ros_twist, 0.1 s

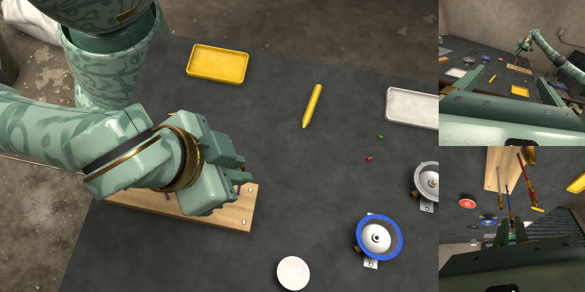R 735 -110 140, 17 57 -81, -96 29 0, 14. L 455 259 240, 67 -74 -10, -74 -67 6, 110. Camera 861 -238 627, -32 24 -92, 60 80 0

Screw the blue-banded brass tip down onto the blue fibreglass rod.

right_twist: {linear: {x: -0.006, y: 0.006, z: 0.002}, angular: {x: 0.01, y: 0.03, z: -2.05}}
right_gripper: {position: 0.009}
left_twist: {linear: {x: 0.000, y: -0.001, z: 0.000}, angular: {x: 0.00, y: 0.00, z: 0.00}}
left_gripper: {position: 0.110}
